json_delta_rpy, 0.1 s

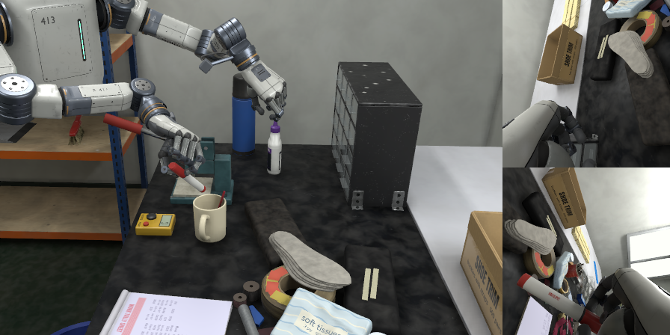R 552 11 969, 46 -45 -76, 85 47 24, 7, tips 18 31 106, 18 61 108, 7 45 63, -10 43 56, -22 42 51. L 519 307 1018, -10 33 -94, -99 1 11, 11, tips 18 -28 107, 17 -66 107, 7 -44 74, -10 -40 66, -21 -39 59. Camera 1352 -550 1473, -65 62 -44, 69 72 1

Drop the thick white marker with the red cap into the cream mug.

{"right": {"position": {"x": 0.9, "y": 8.7, "z": 5.5}, "rotation": {"roll": -2.4, "pitch": -0.4, "yaw": 3.3}, "grip": 0.00}}
